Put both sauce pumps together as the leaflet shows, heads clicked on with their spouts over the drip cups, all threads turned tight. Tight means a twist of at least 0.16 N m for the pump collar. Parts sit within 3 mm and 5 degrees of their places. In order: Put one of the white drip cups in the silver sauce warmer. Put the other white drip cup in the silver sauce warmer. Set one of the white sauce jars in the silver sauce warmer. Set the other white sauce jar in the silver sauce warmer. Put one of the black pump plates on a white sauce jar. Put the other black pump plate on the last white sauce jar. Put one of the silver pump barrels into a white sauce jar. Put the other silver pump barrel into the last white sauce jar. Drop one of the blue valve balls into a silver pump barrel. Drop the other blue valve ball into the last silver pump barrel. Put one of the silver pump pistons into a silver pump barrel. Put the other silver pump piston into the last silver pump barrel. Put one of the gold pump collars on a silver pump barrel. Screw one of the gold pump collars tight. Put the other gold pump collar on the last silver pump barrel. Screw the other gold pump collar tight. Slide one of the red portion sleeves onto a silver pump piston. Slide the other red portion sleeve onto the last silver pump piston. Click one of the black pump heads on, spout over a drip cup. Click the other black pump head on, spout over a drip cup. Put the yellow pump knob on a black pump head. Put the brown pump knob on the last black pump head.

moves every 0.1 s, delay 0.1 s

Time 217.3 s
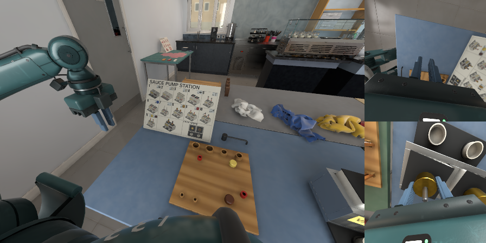C539 R675592270500600500402500479052e633534209 L438568322500600499535501594017e378534283

hold
hold
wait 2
R500489500
R500475500
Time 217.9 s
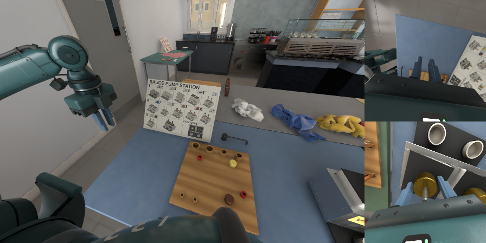C539 R675592270500600500402500480062e633534209 L438568322500600499535501594017e378534283

R500460500
R498452500
R491454503500497500500
R481465507500493500495
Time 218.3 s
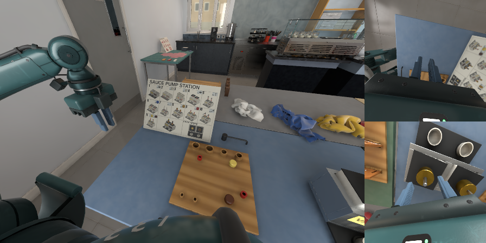C539 R674575270500600500402500480062e632530210 L438568322500600499535500594017e378534283

R466485514500488500500
R454502518500485500500
R449510519499483500495e500500498
R448511520499483501500e499497500
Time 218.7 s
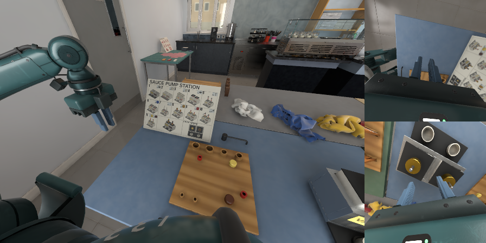C539 R662569276500600500406501465057e632530209 L438568322500600499535501594017e378534283

R448511521500483501495
R448511520500483501500
R447512520500482501495
R448511520500483501500
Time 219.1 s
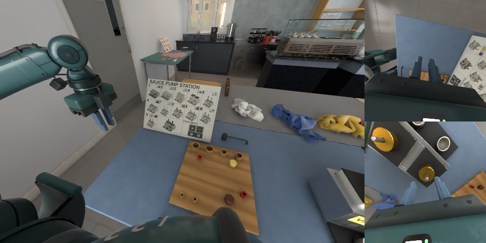C539 R637574285500600499420500440043e632528213 L438567322500600499535501594017e378534283

R448511520500483501495
R448511521501482500500e496489525
R448511520501482500500
R447510520500483501500
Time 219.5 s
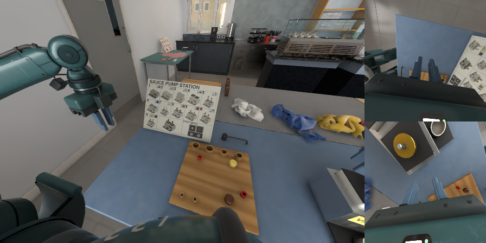C539 R617578293500600500436500423037e631526220 L438568322500600499535501594017e378534283

R448510520500483501500
R448511521500483501500
R448511520500483501500
R448511520500483500500e482492540
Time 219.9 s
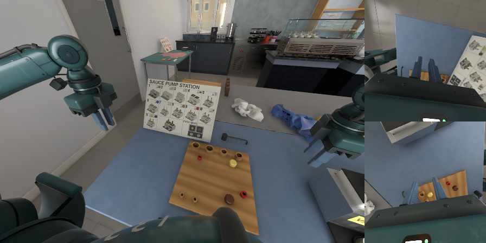C539 R595582302500600500458500409037e627522235 L438568322500600499535500594017e378534283

R448510520501483500500
R448510520500483501500
R449512520500482501500
R450514519500482501500
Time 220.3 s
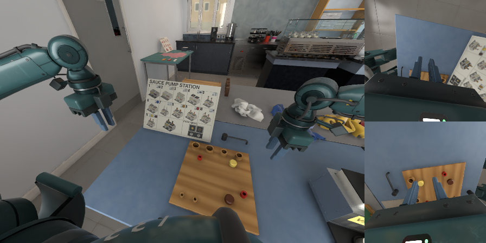C539 R570587312500600499486499401037e615521258 L438567322500600499535500594017e378534283

R450516519501483501500
R451519519501483500500
R453523518501483500500
R454526518500482501500
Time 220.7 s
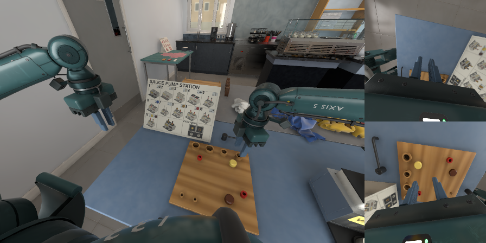C539 R549595320500600499512499401037e601525273 L438568322500600499535500594017e378534283

R455529517500482501500e460516529
R456532517501483500500
R461531515501484500500
R465529514501486500500
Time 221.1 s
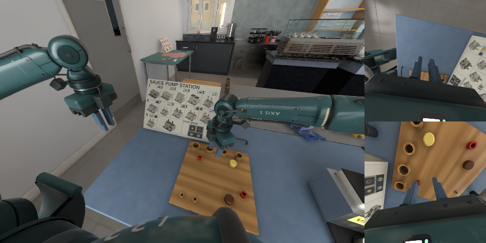C539 R529608327500600499537499407037e584533284 L438568322500600499535500594017e378534283

R474521511501489500500
R483514507500493501500
R493506503500497501500
R498502501501499500500
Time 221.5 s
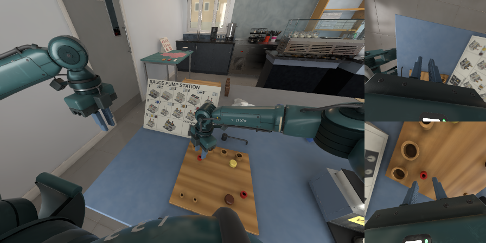C539 R519616331499600499550499413037e575539287 L438568322500600499535500594017e378534283

hold
hold
R503507502
R505514503
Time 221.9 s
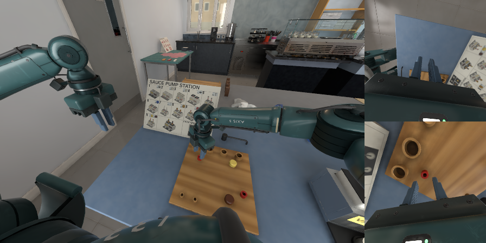C539 R519616331500600500551500414037e575539287 L438568322500600499535500594017e378534283

R505519503500500499500
R503519502
R501516501
R500511500
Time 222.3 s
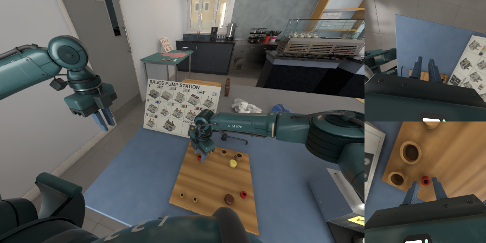C539 R521624332501600500551499414037e574544288 L438568322500600499535500594017e378534283

R500506500
hold
hold
R499500500500500500463
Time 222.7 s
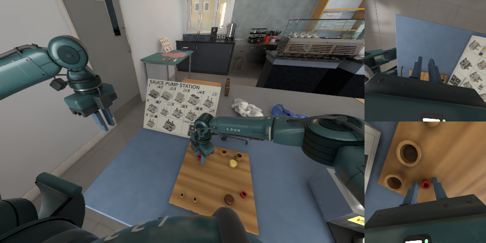C539 R521627332501600500551500414037e574545288 L438568322500600499535500594017e378534283

hold
hold
hold
hold
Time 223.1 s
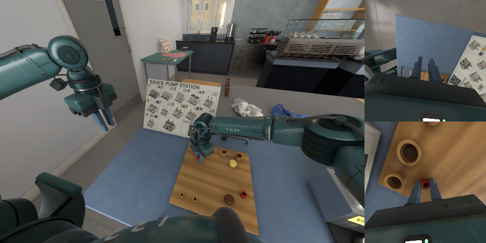C539 R521626332501600500551500414021e574545288 L438568322500600499535500594017e378534283

hold
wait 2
R504490498
R510481496
R526478490
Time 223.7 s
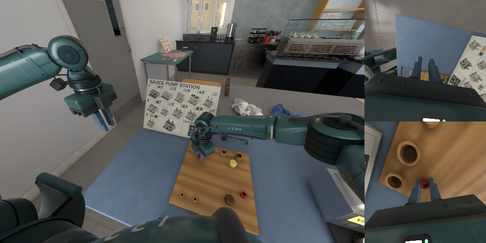C539 R523622332501600500551500414020e577542287 L438568322501600499535501594017e378534283

R542482484
R550483481
R551482480
R550481480
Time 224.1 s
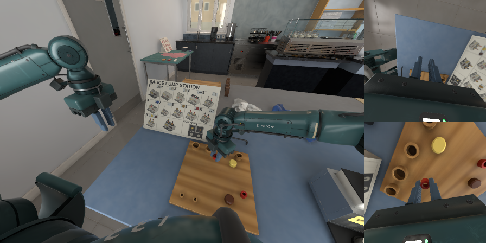C539 R542615324500600501551500414020e596535278 L438568322501600499535501594017e378534283

R550480480
R549478480
R549477481e533483464
R549477481500500499500e531484461
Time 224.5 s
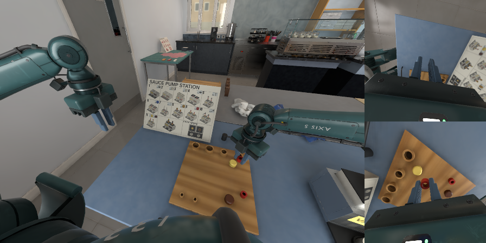C539 R560607316500600500551500414020e609530268 L438568322501600499535501594017e378534283

R549477481
R549477481
R548477481
R548477480
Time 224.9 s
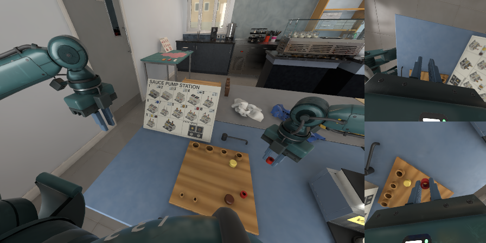C539 R581597308501600501550500414020e621526250 L438568322501600499535500594017e378534283

R549477480
R549477481
R548478481
R548478481e507500467
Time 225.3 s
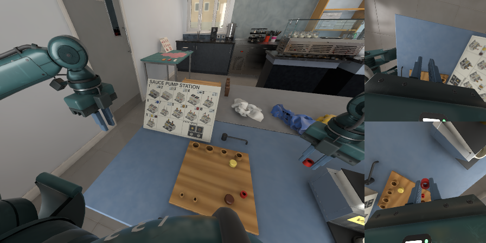C539 R604585298500600501551500414020e630526228 L438568322501600499535501594017e378534283

R548477481
R548477481
R548477481
R548477481
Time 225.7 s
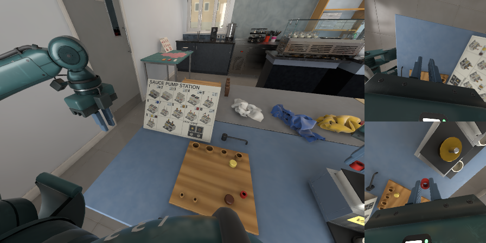C539 R623577291500600501551500414020e631527218 L438568322501600499535500594017e378534283

R545478482
R536482485
R525488490
R513494495
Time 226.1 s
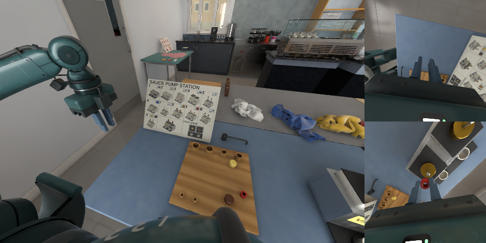C539 R641568283500600500551500414020e632529211 L438568322501600499535500594017e378534283

hold
hold
hold
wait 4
R499508500
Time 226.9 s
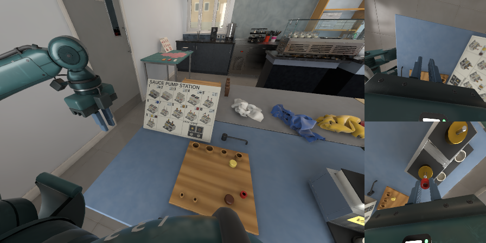C539 R642568283501600500550500414020e632529211 L438568322500600499535500594017e378534283

R498516500
R499519500
R499517500
R499512500500500501500
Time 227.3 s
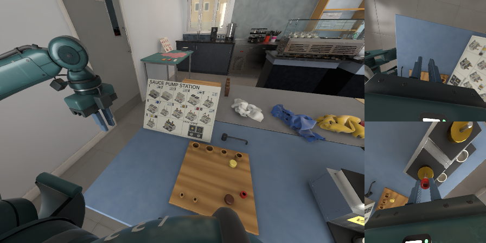C539 R641574283501600500551500414020e632531210 L438568322500600499535501594017e378534283

R500509500
R500508500
R500510500
R500514500
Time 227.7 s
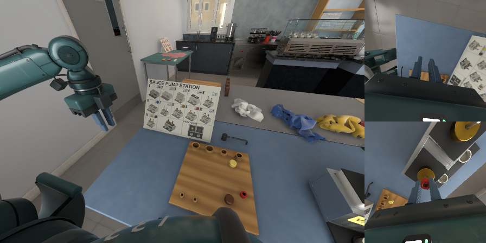C539 R641578283500600500551500414020e632532209 L438568322500600499535500594017e378534283

R500518500
R500515500
R500510499
R500505499
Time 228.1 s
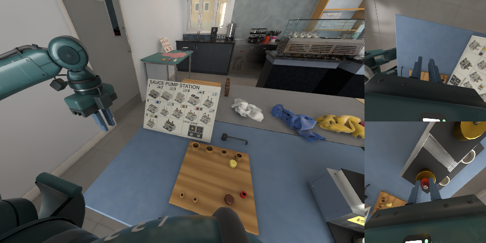C539 R641584283500600500551500414020e632533209 L438568322500600499535501594017e378534283

hold
hold
R500501500500500500512
hold
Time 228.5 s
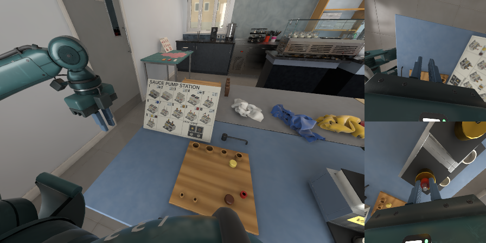C539 R641585283500600500551500414020e633534209 L438568322500600499535500594017e378534283

hold
hold
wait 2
R500489500e499493500
R500476500e499491502
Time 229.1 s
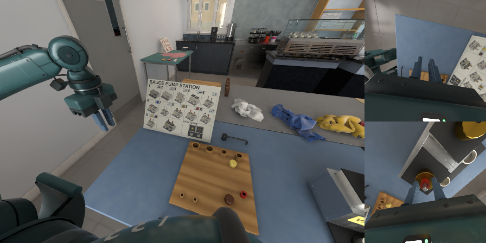C539 R641585283500600500551500414032e632534209 L438568322500600499535501594017e378534283

R499461501
R496457500500500500504
R480478502500499500500
R462505504499498500500
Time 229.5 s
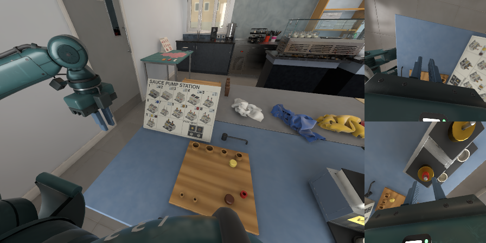C539 R640571283500600501551501414036e632529210 L438567322500600499535501594017e378534283

R454522505499497500500
R453527504500497500500
R453528504500497500500
R453528504e500498512
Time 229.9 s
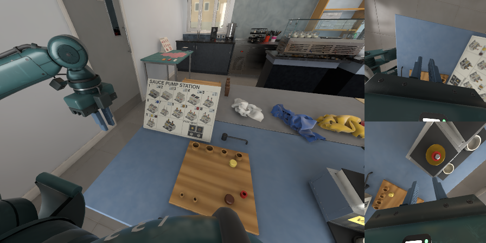C539 R623577285501600500554500416036e632530211 L438567322500600499535501594017e378534283

R452529505500498501500e499496517
R453528505500497501500e498496522
R453528505500497501500e497497526
R453528505500497501500e496498530
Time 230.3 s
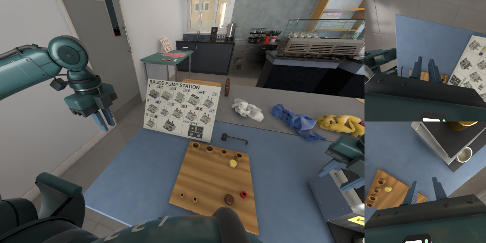C539 R602589287501600500557499418036e632529219 L438568322500600499535501594017e378534283

R453528504500497500500e494499534
R453528504500497500500e492500537
R453528505501497501500e488502540
R453527505501497501500
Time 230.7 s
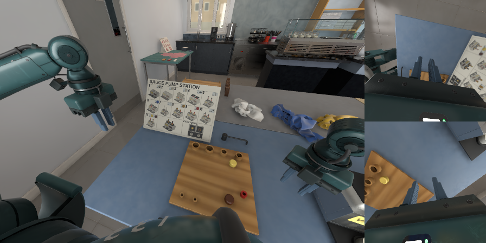C539 R582601289501600499560499420036e629528234 L438568322500600499535501594017e378534283

R454527504500497501500
R456525504
R465520504500498500500
R476514503
